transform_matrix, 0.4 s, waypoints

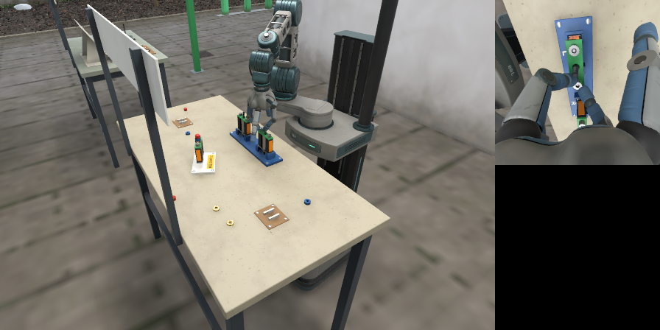R 341 -37 125, 0 0 -100, 56 -83 0, 10, tips 0 -14 157, 108 0 150, 0 14 157, -109 0 150. Base. Camera 1043 828 732, -48 -66 -58, -80 60 -2
matrix: 0.831 0.556 -0.003 0.341 0.556 -0.831 -0.005 -0.037 -0.005 0.002 -1.000 0.125; gripper: 0.010; thumb: 0.000 -0.014 0.157; index: 0.108 0.000 0.150; middle: 0.000 0.014 0.157; ring: -0.109 0.000 0.150
base: 0.000 0.000 0.000

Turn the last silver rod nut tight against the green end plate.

matrix: 0.881 0.474 -0.004 0.340 0.474 -0.881 0.004 -0.037 -0.002 -0.006 -1.000 0.126; gripper: 0.000; thumb: 0.000 -0.007 0.154; index: 0.100 0.000 0.155; middle: 0.000 0.004 0.151; ring: -0.102 0.000 0.154
